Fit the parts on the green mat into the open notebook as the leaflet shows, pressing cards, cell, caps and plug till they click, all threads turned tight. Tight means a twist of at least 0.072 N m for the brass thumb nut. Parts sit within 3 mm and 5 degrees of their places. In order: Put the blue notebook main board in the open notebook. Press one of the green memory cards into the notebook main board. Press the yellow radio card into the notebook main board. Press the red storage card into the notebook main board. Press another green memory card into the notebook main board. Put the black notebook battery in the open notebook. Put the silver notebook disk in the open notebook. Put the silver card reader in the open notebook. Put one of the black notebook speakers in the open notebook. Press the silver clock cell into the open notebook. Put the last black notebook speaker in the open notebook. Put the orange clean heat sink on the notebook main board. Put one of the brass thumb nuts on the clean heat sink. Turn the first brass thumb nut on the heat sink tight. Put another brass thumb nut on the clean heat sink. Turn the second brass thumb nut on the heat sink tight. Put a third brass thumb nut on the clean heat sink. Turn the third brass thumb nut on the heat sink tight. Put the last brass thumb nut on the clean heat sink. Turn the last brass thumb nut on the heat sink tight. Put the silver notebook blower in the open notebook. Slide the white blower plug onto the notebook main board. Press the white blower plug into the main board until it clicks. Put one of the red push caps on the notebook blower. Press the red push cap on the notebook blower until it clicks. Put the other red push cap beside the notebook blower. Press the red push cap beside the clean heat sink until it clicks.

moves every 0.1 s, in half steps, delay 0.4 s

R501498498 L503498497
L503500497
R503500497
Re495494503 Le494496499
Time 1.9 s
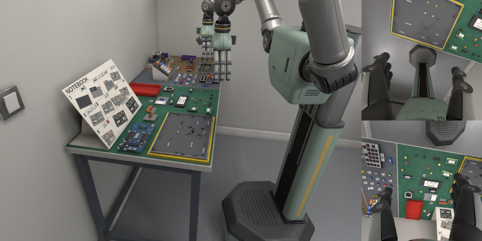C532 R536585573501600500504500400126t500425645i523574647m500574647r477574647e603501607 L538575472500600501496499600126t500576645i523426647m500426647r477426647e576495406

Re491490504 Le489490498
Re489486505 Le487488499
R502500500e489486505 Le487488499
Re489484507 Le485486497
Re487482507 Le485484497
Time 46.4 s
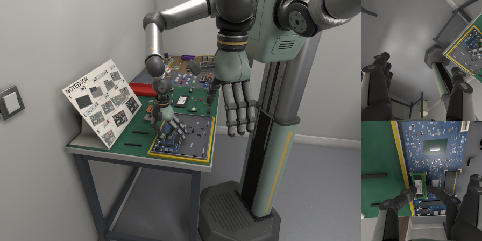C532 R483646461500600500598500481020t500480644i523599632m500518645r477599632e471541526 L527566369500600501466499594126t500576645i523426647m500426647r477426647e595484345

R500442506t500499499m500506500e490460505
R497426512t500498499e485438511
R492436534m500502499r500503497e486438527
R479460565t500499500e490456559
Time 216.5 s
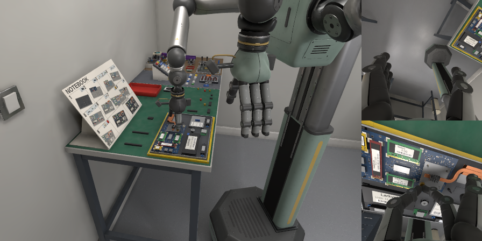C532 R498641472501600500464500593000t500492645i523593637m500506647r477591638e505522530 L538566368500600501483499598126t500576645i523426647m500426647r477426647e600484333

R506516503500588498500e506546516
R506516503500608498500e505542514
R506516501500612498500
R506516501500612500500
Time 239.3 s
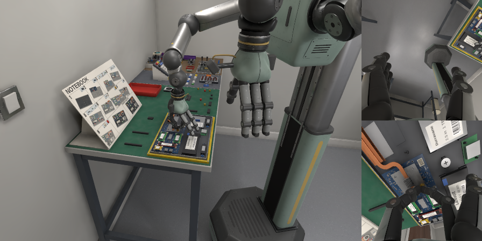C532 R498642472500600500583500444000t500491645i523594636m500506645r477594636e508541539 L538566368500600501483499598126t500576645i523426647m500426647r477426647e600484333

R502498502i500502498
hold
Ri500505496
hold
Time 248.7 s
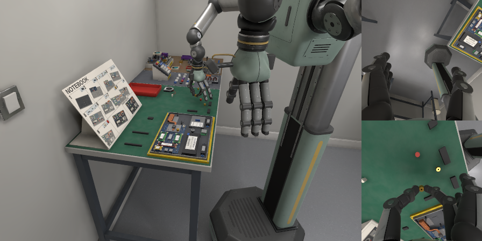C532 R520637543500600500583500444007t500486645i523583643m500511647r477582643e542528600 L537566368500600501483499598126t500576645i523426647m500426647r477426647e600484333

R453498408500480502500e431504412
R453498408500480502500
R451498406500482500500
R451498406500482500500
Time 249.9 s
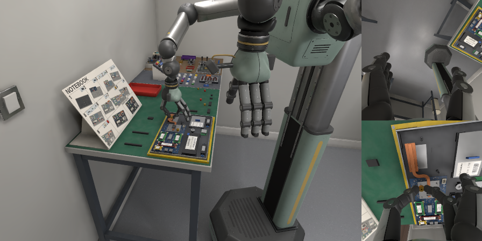C532 R490639486500600500598500482007t500486645i523583643m500511647r477582643e509535549 L538566368500600501483499598126t500576645i523426647m500426647r477426647e600484333

hold
hold
hold
R502500504
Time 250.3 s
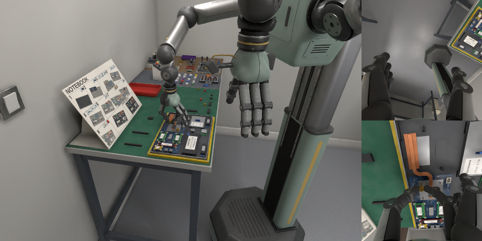C532 R489642485500600500598500482007t500486645i523583643m500511647r477582643e509536548 L538566368500600501483499598126t500576645i523426647m500426647r477426647e600484333

hold
hold
R502498504
hold
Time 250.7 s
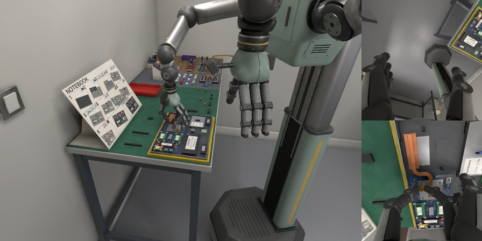C532 R489642485500600500598500482007t500486645i523583643m500511647r477582643e509536548 L538566368500600501483499598126t500576645i523426647m500426647r477426647e600484333

hold
hold
hold
hold
hold
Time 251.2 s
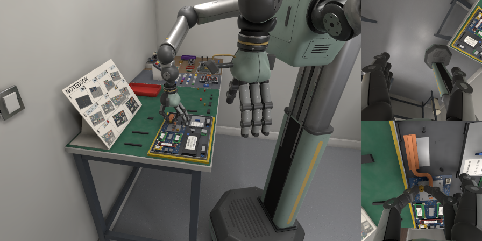C532 R489642486500600500598500482007t500486645i523583643m500511647r477582643e509537548 L538566368500600501483499598126t500576645i523426647m500426647r477426647e600484333

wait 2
R502504500500498498500
R502510500
R502510502t500505498i500499501m500490496
R502506502
R502504502
R502504502
R502502502
hold
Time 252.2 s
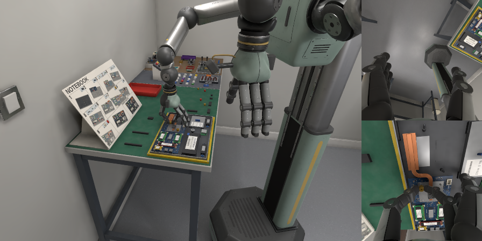C532 R489644485501600500598499482007t500486645i523583643m500511647r477582643e509538547 L538566368500600501483499598126t500576645i523426647m500426647r477426647e600484333

hold
hold
hold
hold
Rt500503499m500495498
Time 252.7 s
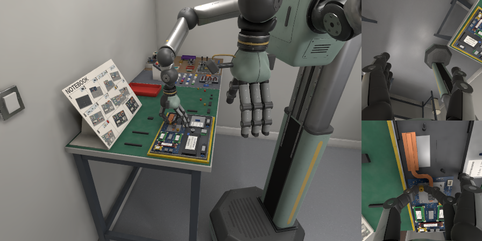C532 R489645485501600500598499482010t500484646i523582643m500512647r477582643e509538547 L538566368500600501483499598126t500576645i523426647m500426647r477426647e600484333

Rt500501500m500499500
Rt500499500m500501500
hold
Rt500499500m500501500
Rt500498500m500501500
Rt500497500m500503500
hold
Rt500499500i500506497r500506497
hold
R500494502m500502500
R502486502
R502482502t500505499i500515488m500496500r500516489
R500482502t500504499i500514489m500496499r500514489
R500486502500474500500t500505498i500507494m500495498r500507495
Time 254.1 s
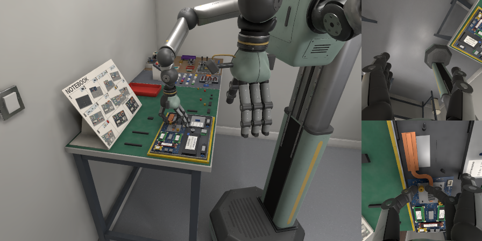C532 R489645485501600500598499482015t500482646i523588641m500514646r477587641e509538547 L538566368500600501483499598126t500576645i523426647m500426647r477426647e600484333

R502494502498430500500t500503500i500505495m500499500r500504496e493478493
R502498502498400500500t500505500m500497501
R500498502500392500500i500504497
R502498502500390500500t500505500m500496500
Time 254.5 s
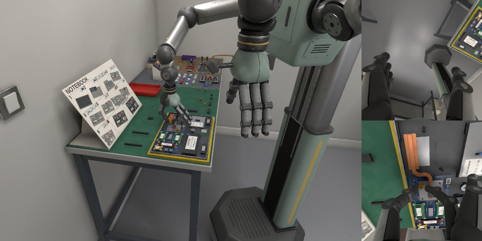C532 R489642485501600500599499485010t500485645i523599632m500512646r477599632e509536548 L538566368500600501483499598126t500576645i523426647m500426647r477426647e600484333

R502498502500390500500t500505500m500495500e492470481
R500498500498390502500t500505500m500495500
R502498500498390500500t500502499i500498501m500496498r500504497
R502498502500390500500t500504498i500496503m500494497r500501499
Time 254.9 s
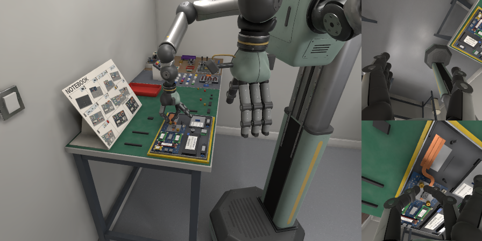C532 R489642485501600500583499556003t500489645i523603629m500510647r477598633e507530546 L538566368500600501483499598126t500576645i523426647m500426647r477426647e600484333

R502498502500388500500i500495504m500494497r500499500e496482484
R500498504500392500500t500504499i500495504m500494498r500497502e499490494
R502500504500390500500i500495504r500495504e500498496
R502506502500416500500i500495504r500495504
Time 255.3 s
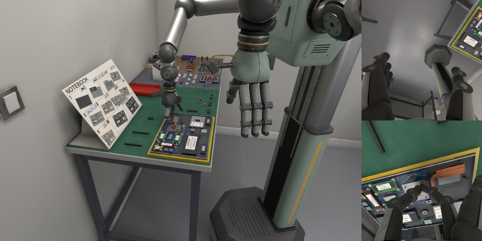C532 R489641485501600500514500599000t500492645i523602630m500507647r477600632e506523542 L538566368500600501483499598126t500576645i523426647m500426647r477426647e600484333

R502518502498460500500i500495504r500494504
R500520502498514500500i500496503
R502518500500568500500t500503498i500497502m500496499
R502518500500602500500t500504498
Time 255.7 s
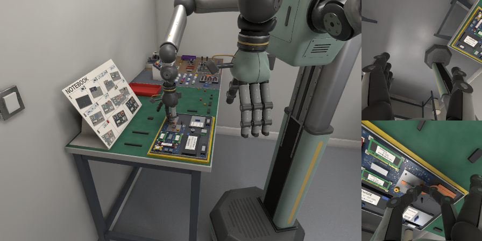C532 R489642485501600500438500578000t500492645i523596634m500506647r477596634e505522540 L538566368500600501483499598126t500576645i523426647m500426647r477426647e600484333

R502518502500610500500m500495500
R502516502498612498500
R502516502498612498500
R502518502500612500500
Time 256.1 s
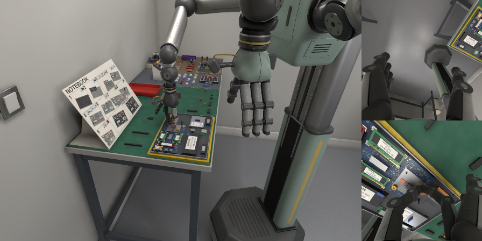C532 R489643486500600500458500591000t500492645i523592638m500506645r477591638e506526542 L538566368500600501483499598126t500576645i523426647m500426647r477426647e600484333

R502518502500614500500
R502518502500612500500
R502518502500614500500e509530505
R502518502498614500500e506524503
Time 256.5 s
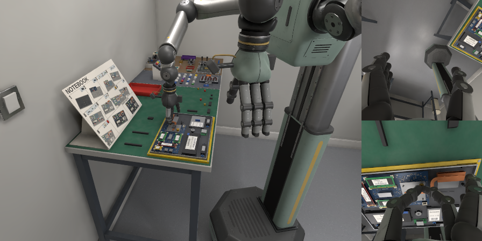C532 R489643486500600500539500592000t500492645i523591638m500506645r477591638e508533546 L538566368500600501483499598126t500576645i523426647m500426647r477426647e600484333

R502518502498614500500
R502518502500612500500
R502518502500612500500
R502518502500614500500
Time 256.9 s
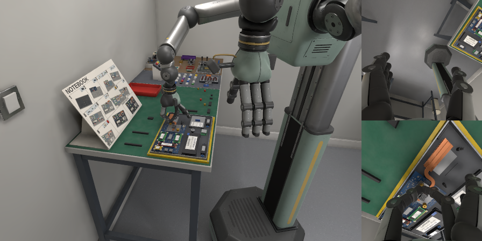C532 R489643486500600500594500533000t500492645i523591638m500506645r477591638e509538548 L538566368500600501483499598126t500576645i523426647m500426647r477426647e600484333

R500518504500614500500e508524501
R500518504500614500500e504510500
R500518504500614500500e506516499
R500518504500614500500e506516499
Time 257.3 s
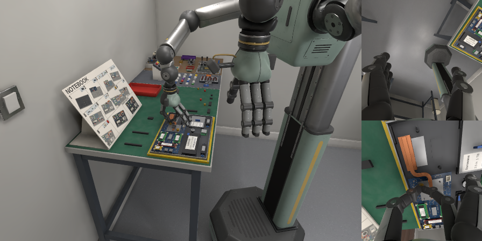C532 R489643485500600500588500452000t500492645i523591638m500505645r477591638e511544549 L538566368500600501483499598126t500576645i523426647m500426647r477426647e600484333

R501518506500616500500e500502496
R503518506500612500500e502506498
R503518506500614500500e502506500
R503518506500612500500e504510500
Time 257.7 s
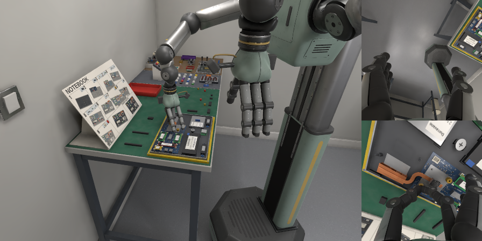C532 R489643485500600500523500403000t500491645i523591638m500504645r477591638e512545550 L538566368500600501483499598126t500576645i523426647m500426647r477426647e600484333

R505518506500612500500e502508498
R505518506500586498500e502506498
R505518506500544498500
hold
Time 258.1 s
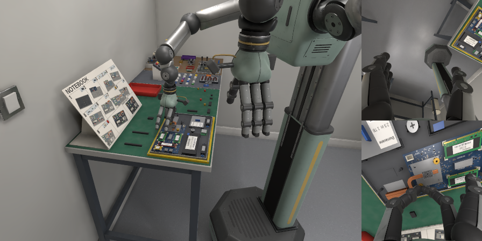C532 R489643485500600500442499418000t500491645i523591638m500504645r477591638e511544549 L538566368500600501483499598126t500576645i523426647m500426647r477426647e600484333

R507518505500504500500
hold
hold
R507504505t500504499i500501499m500498500r500501500
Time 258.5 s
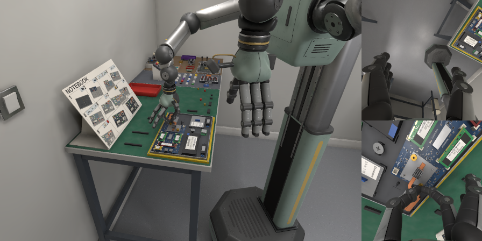C532 R488643485500600500411500455000t500491645i523591638m500504645r477591638e511544549 L538566368500600501483499598126t500576645i523426647m500426647r477426647e600484333

R506494503502494498500t500501499i500505496m500501501r500505497e494482497
R504494504500456500500t500498500i500510493m500504501r500509494e487466491
R502494502500414500500t500497500i500511492m500505501r500510492
R502496502500396500500m500504500
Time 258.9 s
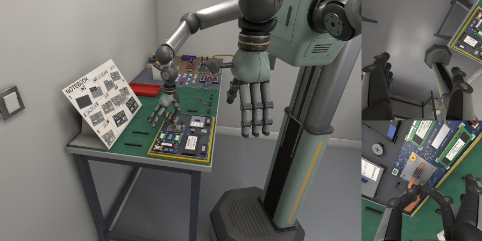C532 R489642485499600499410499455000t500491645i523591638m500504645r477591638e511544550 L538566368500600501483499598126t500576645i523426647m500426647r477426647e600484333

R502498502498390500500t500502500m500498500
R502498504500390500500t500502500m500499500e491472489
R500498502500392500500t500504499i500499501m500494498r500498502
R500500500500390500500t500504499i500496503m500495498r500495505
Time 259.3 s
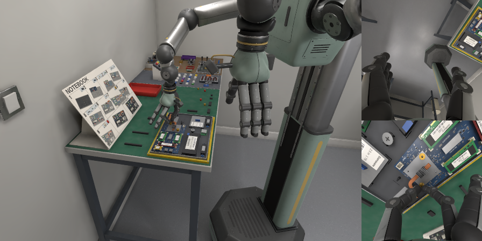C532 R489642485500600500438500421002t500489645i523601630m500509647r477600631e509537549 L537566368500600501483499598126t500576645i523426647m500426647r477426647e600484333

R502500502500388500500i500495504m500495498r500494505e492472485
R502498502500390500500i500496504r500496503
R502498502498390500500i500494504r500497502
R502498502498392500500r500496503e492472481
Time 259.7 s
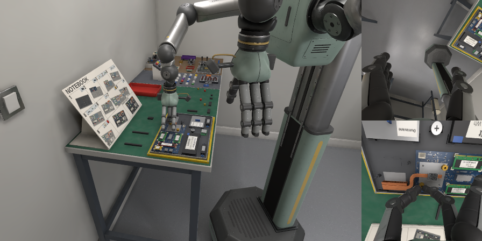C532 R489642485500600500517500401000t500491645i523602630m500507646r477602630e508532547 L538566368500600501483499598126t500576645i523426647m500426647r477426647e600484333

R500498502500390500500i500498501r500495504
R500498502500390500500r500495503e496484484
R502500502500390500500r500497502
R502500502500390500500e499502494
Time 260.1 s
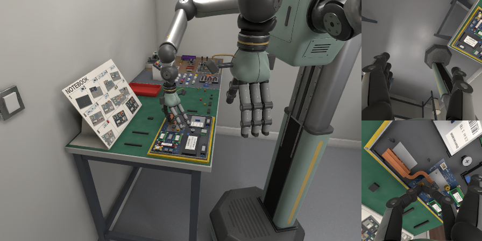C532 R489642485501600499585499447000t500492645i523595636m500506646r477596634e506525544 L538566368500600501483499598126t500576645i523426647m500426647r477426647e600484333

R502498502498392500500e500508502
R502500504498392500500e500504500
R500500504500390502500e500502496
R502500502500390502500e499500494
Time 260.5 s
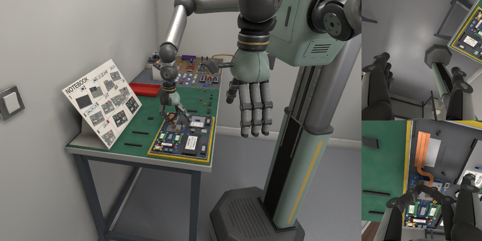C532 R489642486501600500596499528000t500492645i523591639m500506646r477591638e505522541 L538566368500600501483499598126t500576645i523426647m500426647r477426647e600484333

R502498502500390500500e500504498
R502498502500392500500e500508500
R502502502500398500500e500506496
R502512502500438500500
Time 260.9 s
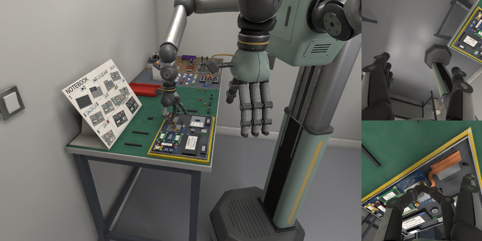C532 R489642486500600500544500590000t500492645i523591639m500506646r477591638e505522541 L538566368500600501483499598126t500576645i523426647m500426647r477426647e600484333

R502520502500486500500
R502518502498542500500
R504516502498588500500
R504516502500608498500
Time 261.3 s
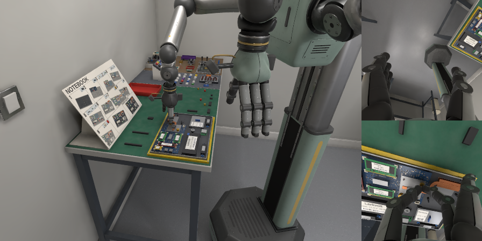C532 R489642485500600500469500595000t500492645i523591639m500506646r477591638e505523541 L538566368500600501483499598126t500576645i523426647m500426647r477426647e600484333

R504516502500614498500
R504516502500614500500
R504516502498612500500
R504516502498610500500
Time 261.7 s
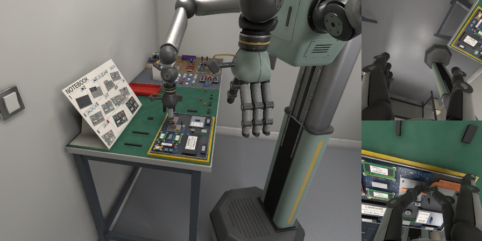C532 R489643486500600500508500600000t500492645i523591639m500506644r477591638e506528543 L538566368500600501483499598126t500576645i523426647m500426647r477426647e600484333

R504516502500612498500
R504516500500612498500e506524499
R502516500500612500500e506520501
R502516500500612500500e508526503
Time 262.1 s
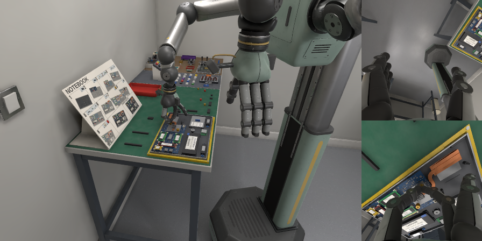C532 R489643486500600500580500560000t500492645i523591639m500506644r477591638e508535547 L538566368500600501483499598126t500576645i523426647m500426647r477426647e600484333

R502516500500612500500e511532505
R502516502500612500500e511532505
R500516502500612500500
R500516502500614500500
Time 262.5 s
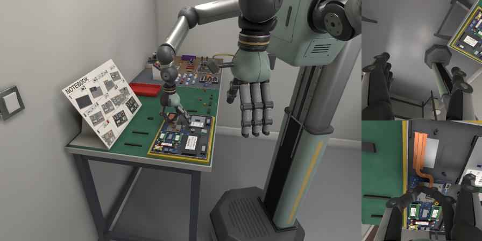C532 R489643486500600500598500481000t500492645i523591639m500505644r477591638e510539548 L538566368500600501483499598126t500576645i523426647m500426647r477426647e600484333

R500516502500614500500e506516499
R500516504500612500500e504510500
R500516504500612500500e502506498
R501514506500612500500e502508498
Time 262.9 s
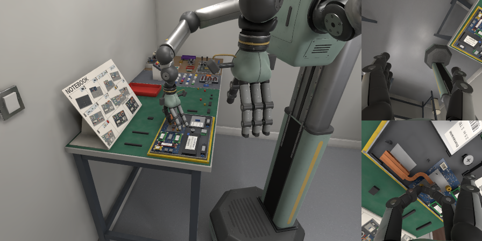C532 R489643485501600500552500414000t500491645i523591639m500505644r477591638e512545550 L538566368500600501483499598126t500576645i523426647m500426647r477426647e600484333

R503514506500612500500e500504496
R503516506500612500500e502508498
R503516506500606500500e499502494
R503514506500566500500e497496494
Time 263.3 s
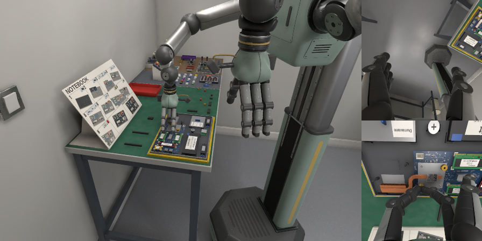C532 R489643485500600499471500404000t500491645i523591639m500504644r477591638e512545550 L538566368500600501483499598126t500576645i523426647m500426647r477426647e600484333

R505514506500524500500e499504494
hold
hold
R505502506i500504497
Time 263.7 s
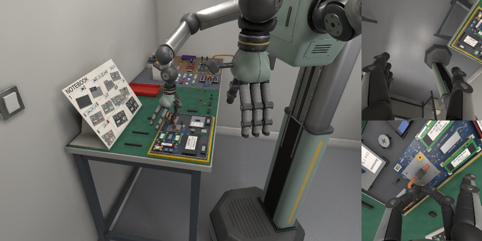C532 R489643485500600499413499452000t500491645i523591639m500504644r477591638e511543549 L538566368500600501483499598126t500576645i523426647m500426647r477426647e600484333

R505492506500494498500t500502499m500500501r500503498e494482497
R502492504500454500500t500499499i500510492m500503501r500508494e487464491
R500494500500414500500t500497500i500509493m500504501r500511492e487464487
R502496502500396500500m500504501r500509493
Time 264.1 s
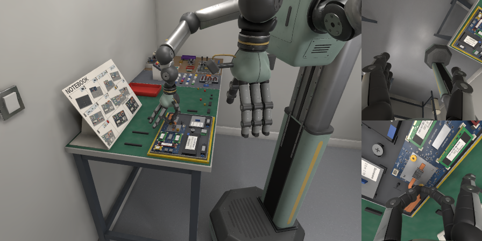C532 R489643485500600499410499455000t500491645i523591639m500505644r477591638e511543550 L538566368500600501483499598126t500576645i523426647m500426647r477426647e600484333

R502496502500390500500t500501500i500507494m500500501
R502498502500388500500t500505500m500496500
R500500502500390500500t500505500m500496500e493474487
R502498502498392500500t500501500m500499500
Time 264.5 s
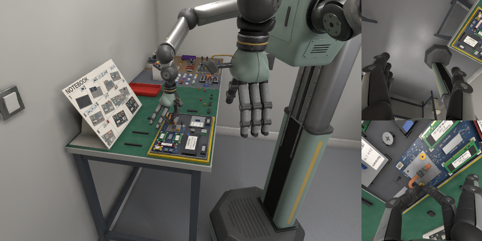C532 R489642485500600500438500422001t500490645i523597634m500508646r477599632e509536548 L538566368500600501483499598126t500576645i523426647m500426647r477426647e600484333

R502498500498388500500t500503499i500499501m500494498r500498502e493470487
R502500502500388500500i500497503r500496503
R500498502500390502500i500496504r500495504
R502498502500392500500i500496504r500496503e494470480
